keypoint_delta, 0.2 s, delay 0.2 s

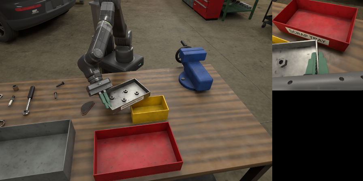R -134 617 601, 43 67 -60, -82 0 -58, 4. Camera 738, 0 66 75, 100 0 0

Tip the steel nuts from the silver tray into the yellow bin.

R478477452486509500494506504
